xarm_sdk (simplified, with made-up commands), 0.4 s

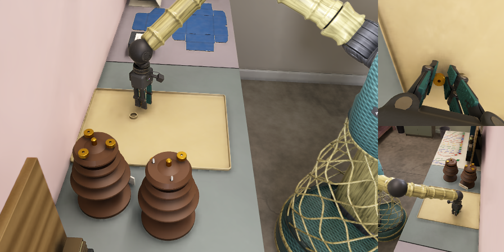R 767 -612 846, 0 0 -100, 82 57 1, 25. Base. Camera 1189 420 1765, -39 -62 -69, -87 49 5
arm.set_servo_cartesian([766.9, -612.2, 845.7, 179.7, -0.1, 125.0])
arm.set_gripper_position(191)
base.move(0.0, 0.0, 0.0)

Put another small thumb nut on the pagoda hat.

arm.set_servo_cartesian([779.6, -564.0, 925.2, 179.9, 0.0, 130.4])
arm.set_gripper_position(148)
